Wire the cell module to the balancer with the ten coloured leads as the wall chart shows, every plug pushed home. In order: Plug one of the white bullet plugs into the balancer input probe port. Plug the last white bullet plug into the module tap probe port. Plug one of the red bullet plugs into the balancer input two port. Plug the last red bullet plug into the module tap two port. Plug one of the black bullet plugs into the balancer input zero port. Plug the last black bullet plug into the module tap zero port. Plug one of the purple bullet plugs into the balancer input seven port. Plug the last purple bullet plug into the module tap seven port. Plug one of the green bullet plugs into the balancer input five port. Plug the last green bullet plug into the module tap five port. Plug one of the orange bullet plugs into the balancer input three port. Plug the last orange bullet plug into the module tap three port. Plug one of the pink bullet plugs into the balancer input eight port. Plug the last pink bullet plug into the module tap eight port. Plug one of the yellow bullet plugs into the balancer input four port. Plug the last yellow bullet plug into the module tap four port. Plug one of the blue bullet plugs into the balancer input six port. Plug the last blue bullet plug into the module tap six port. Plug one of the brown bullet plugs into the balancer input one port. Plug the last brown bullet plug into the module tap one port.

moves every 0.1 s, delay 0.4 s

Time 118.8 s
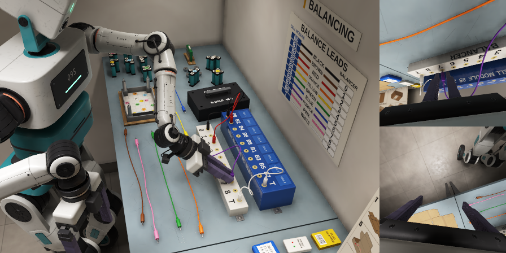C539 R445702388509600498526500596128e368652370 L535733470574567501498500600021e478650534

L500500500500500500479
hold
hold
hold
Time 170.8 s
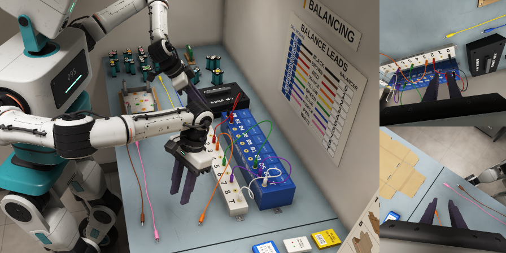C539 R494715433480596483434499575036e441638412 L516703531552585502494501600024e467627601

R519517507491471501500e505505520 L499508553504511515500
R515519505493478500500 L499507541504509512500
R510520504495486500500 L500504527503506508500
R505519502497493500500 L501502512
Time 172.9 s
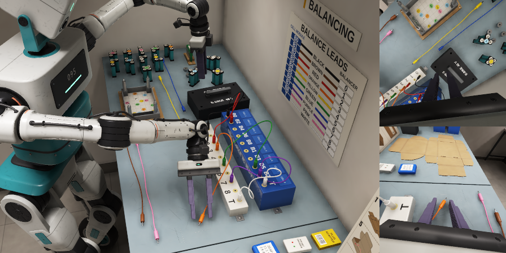C539 R510745438506571430400500492040e452664445 L516702576509600498526500597024e451639625

hold
hold
hold
hold
R500499500
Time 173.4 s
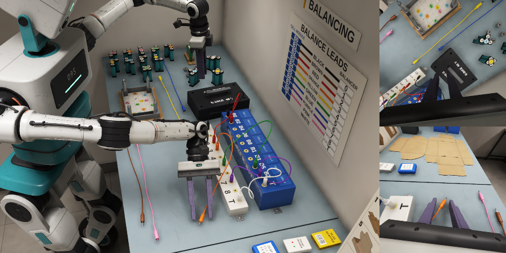C539 R510745438506571430400500492039e452664445 L516702576509600498526500597024e451639625

R500490500
R500481499
R500478499
R500479500
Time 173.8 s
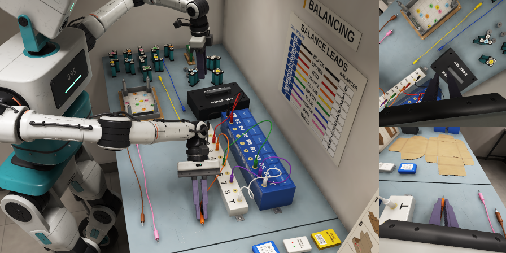C539 R510745438506571430400500491010e452664445 L516702576509600498526500597024e451639625

R500487500
hold
hold
hold
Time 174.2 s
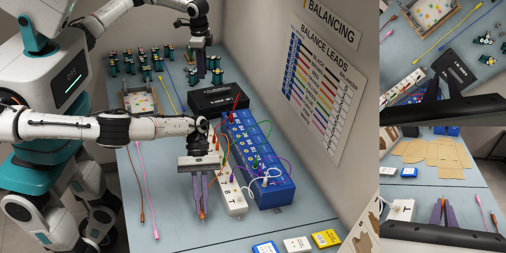C539 R510738438506571430400500491010e453659443 L516702576509600498526500597024e451639625

hold
R502496504504503500500
R506491509510508501500
R511485515517513501500
R514481521522517499500
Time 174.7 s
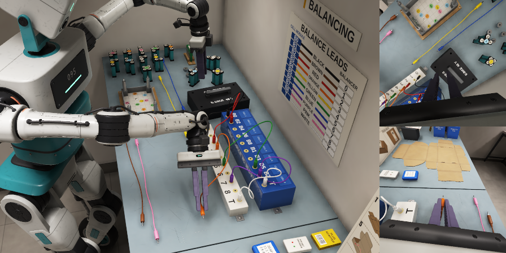C539 R510735438506571430400500492010e453657442 L516702576509600498526500597024e451639625

R514479522523518498500
R513481520521517497500
R514481519520517495500
R516479522523519492500
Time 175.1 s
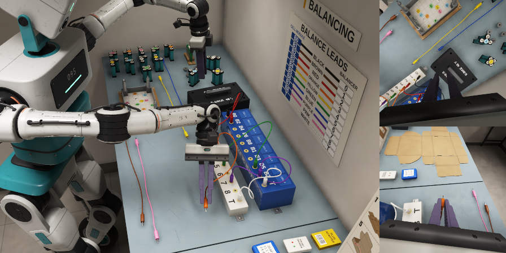C539 R514730443496583445400500507010e453657444 L516702576509600498526500597024e451639625

R518477523524521490500
R517477521522519490500
R515480520520517489500e496486450
R515479521520518487500
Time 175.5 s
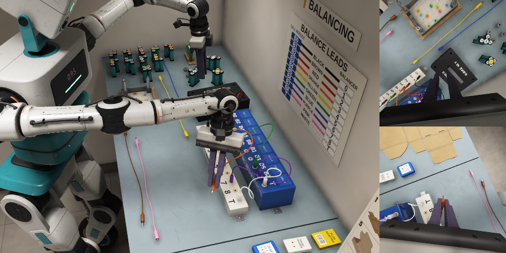C539 R520721453491597478406499534010e453656452 L516702576509600498526500597024e451639625

R515477523521520484500
R517475525521521481500
R518475526520522479500
R518478526518521479500
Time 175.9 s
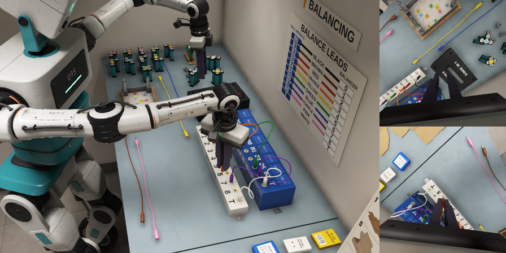C539 R528711462507599511419499559010e452649437 L516702576509600498526500597024e451639625

R519483525514518480500e491497483
R522495522510513485500e499499499
R525510518506508491500
R525522512503504496500
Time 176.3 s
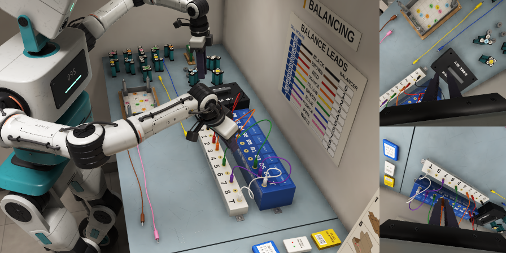C539 R536700473543585531443499582010e444648414 L516702576509600497526500597024e451639625

R521529508
R515530505500500499500
R508530502
R503525500
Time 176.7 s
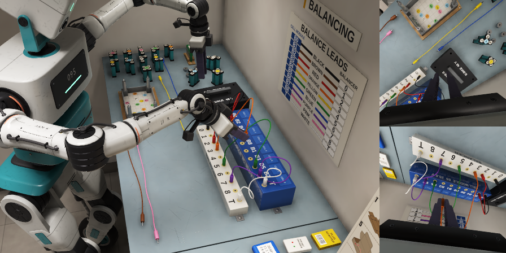C539 R546701482563571532458497591010e444649412 L516702576509600498526500597024e451639625

R500517500
R500509500
R500504500
hold
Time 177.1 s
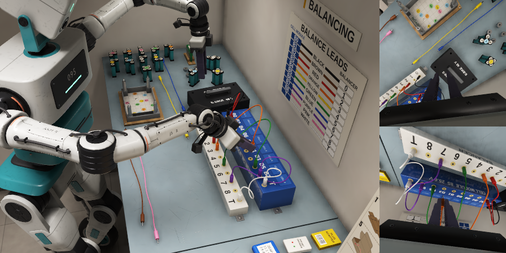C539 R551714484564570532458498591010e447657419 L516702576509600498526500597024e451639625

hold
hold
hold
R500502500
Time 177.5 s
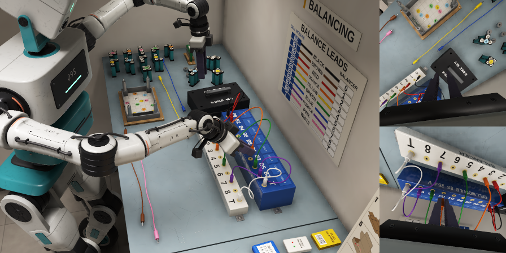C539 R551717484564570531458498591010e447660419 L516702576509600498526500597024e451639625

R499504500
R499507500e501500501
R500508500
R500506501
R500506500
R500506500
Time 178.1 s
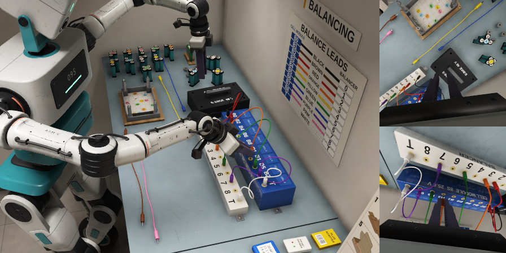C539 R551719484564570531458498591010e447660419 L516702576509600498526500597024e451639625

hold
hold
R499512499
R499519499
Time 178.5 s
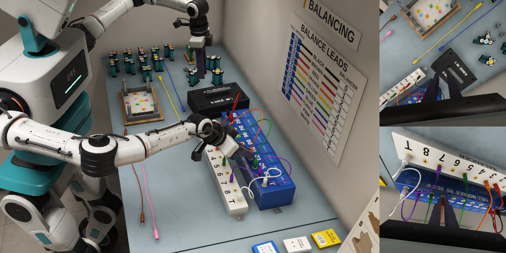C539 R551720484564570532458498591010e447661420 L515702576509600498526500597024e451639625

R499524499
R497529499
hold
R498518499
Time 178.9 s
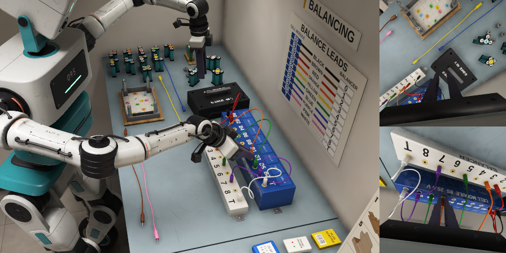C539 R551722484565569532458498591010e447662419 L515702576509600498526500597024e451639625

R498507499
R499498499
R499496500
hold
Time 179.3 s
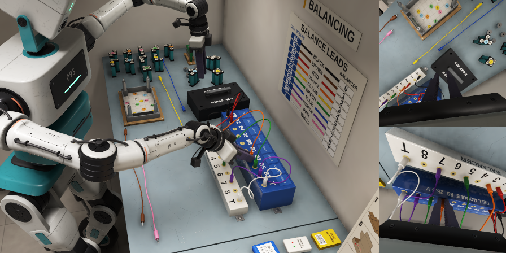C539 R551724484567567533457499590011e447664419 L515702576509600498526500597024e451639625

hold
hold
hold
R499496500500500500514
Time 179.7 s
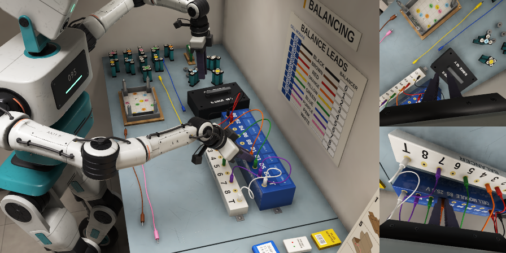C539 R551724484564570531458498591010e448663420 L516702576509600498526500597024e451639625

hold
hold
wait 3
R498498499
R494494497e497492492
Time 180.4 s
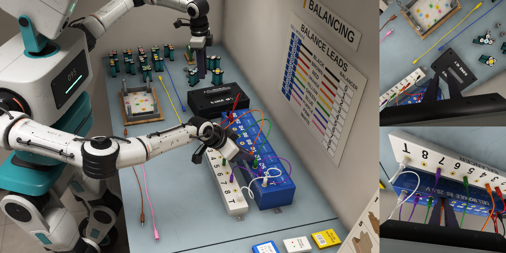C539 R551724484564571531458498591010e448663420 L516702576509600498526500597024e451639625

R489485494e495487486
R484475491e492484480
R482468490e489479478
R482464491e489478480
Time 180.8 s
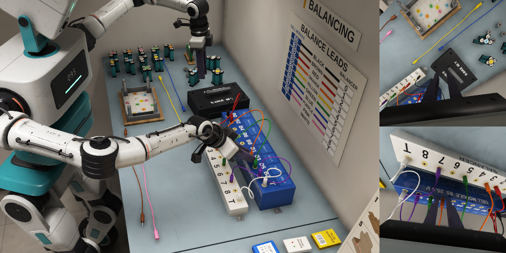C539 R551723484564570531458498591024e447662419 L516702576509600498526500597024e451639625

R481468489499498502500e489481482
R479473486498495505500e489482484
R475486481494491511500
R471500475490485516500
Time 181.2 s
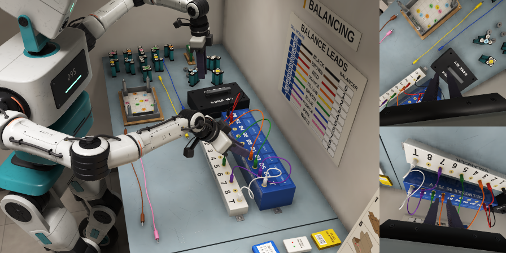C539 R544712480564570531458498591024e444655411 L516702576509600498526500597024e451639625

R467510472487480519500
R465515470484478521500
R464517470481477520503
R463518469479477519500
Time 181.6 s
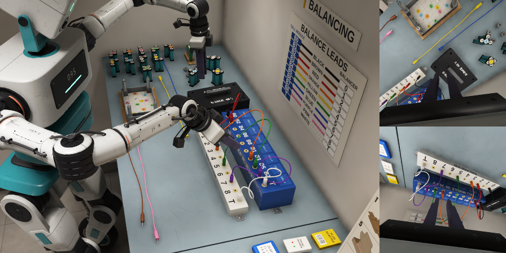C539 R534701474556577532452498588024e439647404 L516702576509600498526500597024e451639625

R463518468477477517500
R464517468476477514500e506492514
R464517467475477512500e503490510
R464517467474477510500
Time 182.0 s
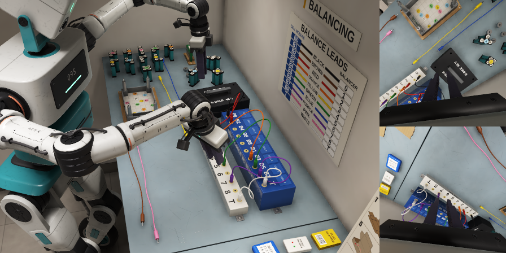C539 R519706461521595524427499568024e440646407 L516702576509600498526500597024e451639625

R464517468473477507500
R464517469473477505500
R465517469473478503500
R467517469474479501503e499494501
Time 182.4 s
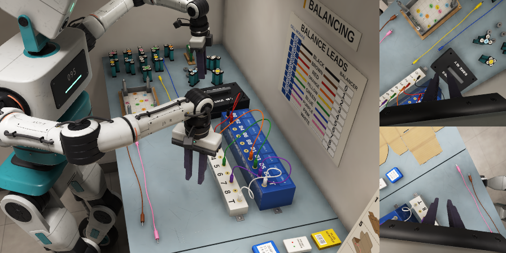C539 R503714447496600492408499539027e442643412 L516702576509600498526500597024e451639625

R471519474478482499500
R478523482484486499500
R486522489490492499500
R494518495496497500500
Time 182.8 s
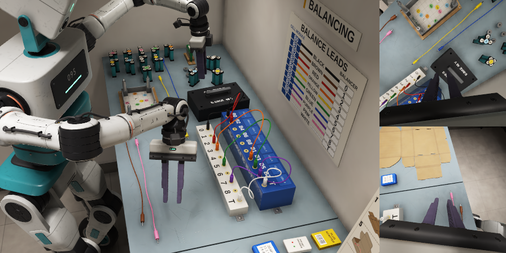C539 R487722433498587451400500504027e442640411 L516702576509600498526500597024e451639625

R499511499
R500505501
hold
hold
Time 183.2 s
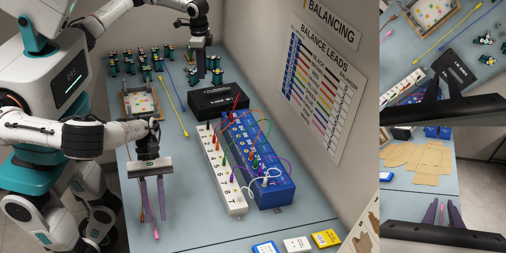C539 R477731424513571431402501482030e443642413 L516702576509600498526500597024e451639625

hold
hold
R500507499500499500500
R500514499500498500500
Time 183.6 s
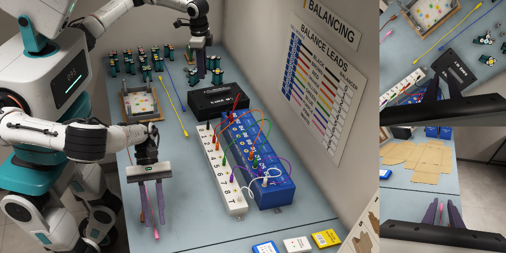C539 R476734424513571431402500482030e444644413 L516702576509600498526500597024e451639625

R501521500500497499500
R500524500500497499500
R500518500
R500510500
R500505500
